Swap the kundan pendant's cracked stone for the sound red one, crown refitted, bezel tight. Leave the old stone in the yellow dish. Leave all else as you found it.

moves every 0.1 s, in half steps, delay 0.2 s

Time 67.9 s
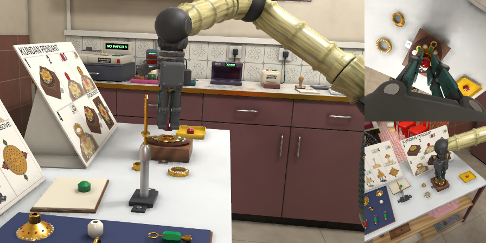C512 R496556492500600500487500599021e557474592

hold
hold
R500504500
R502508500
R502510500
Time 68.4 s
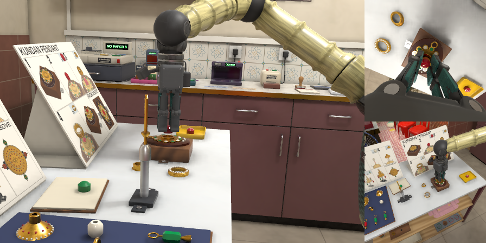C512 R496556491500600500487500599021e557475592

R500508500
R500506500
R500506500
R500506500
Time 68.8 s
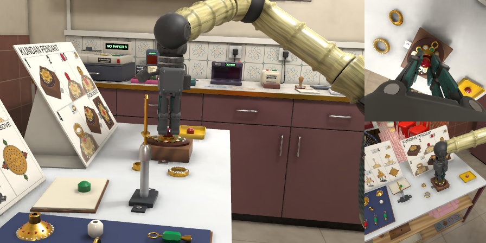C512 R496558491500600500487500599021e556475592

R500506500
R500506500
R500506500
R500500500
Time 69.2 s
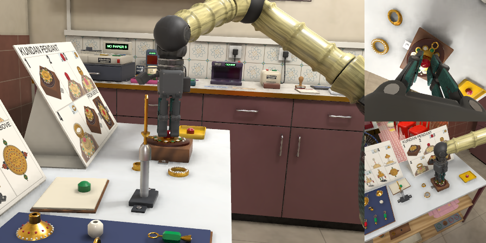C512 R496559491500600500487500599021e556476592

hold
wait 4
R502500500500500500514
hold
hold
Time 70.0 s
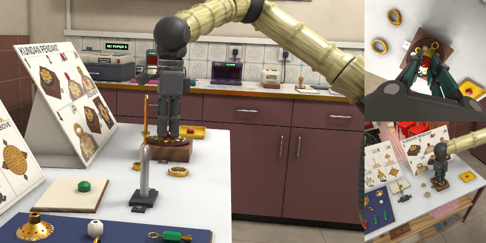C512 R496560492500600500487500599021e556476592

hold
hold
hold
R500488498
R500474498
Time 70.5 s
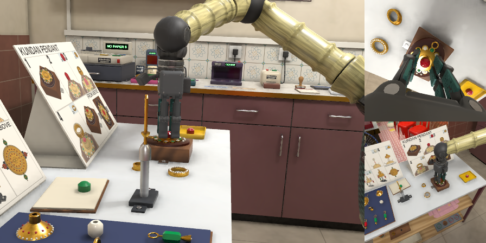C512 R496560492500600500487500599035e556476592

R498466492
R491466482500500500507
R476474455
R461484428e467502429
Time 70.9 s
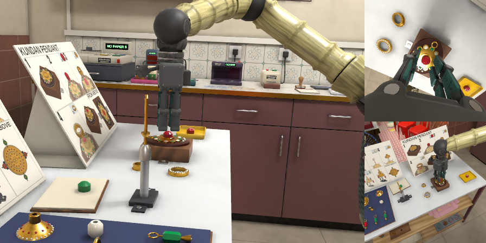C512 R495554490500600500487500599035e557474591

R454498412e458512416
R454512414e460516416
R461536428e463524428
R469560441e465532441
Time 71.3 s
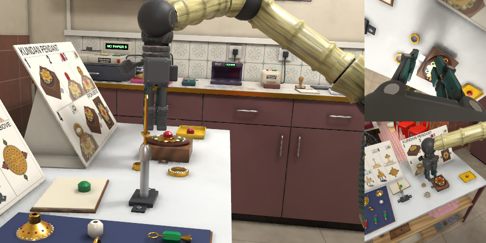C512 R487552475501600500487500599042e551474577

R480568465e475532467
R491556486e483524489
R500530498
R502512500
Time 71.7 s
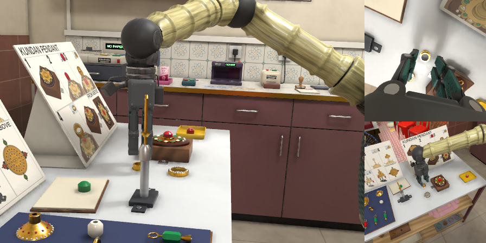C512 R481562464501600501487500599042e543480564

hold
hold
R500512502
R498524500
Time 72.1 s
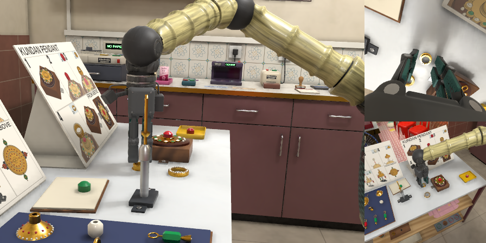C512 R481566464500600500487500599042e542482563

R498524498
R500516498
R502508500
hold
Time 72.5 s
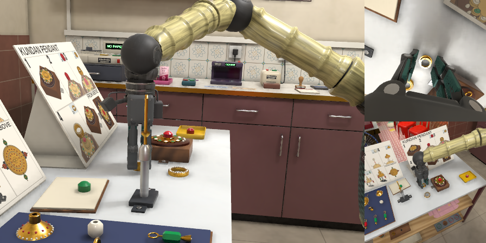C512 R481571464500600500487500599042e541483563

hold
R500500500500500500479
hold
hold
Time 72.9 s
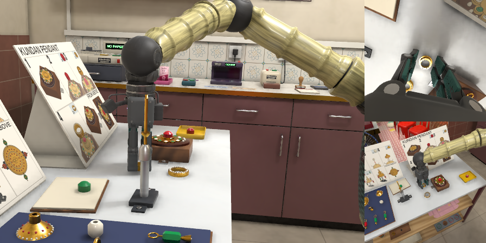C512 R481572464500600500487500599042e541484563

hold
hold
R500500500500500500494
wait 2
R500480500
R502456502
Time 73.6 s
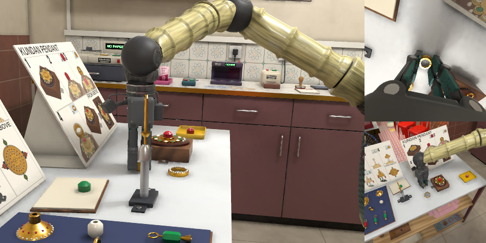C512 R481572464500600500487500599026e541484563

R507430512e519474515
R513416523e525468529
R528426549e534466553
R541448572e541468576
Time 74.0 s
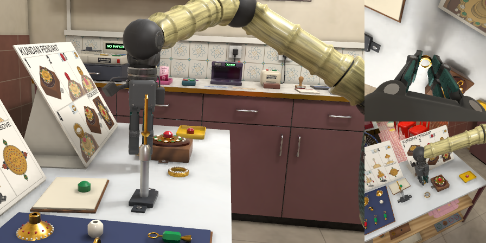C512 R482560466500600500487500599026e543480565

R550474588e544478590
R550496590e542490590
R541512572e533500573
R528520551e520504549
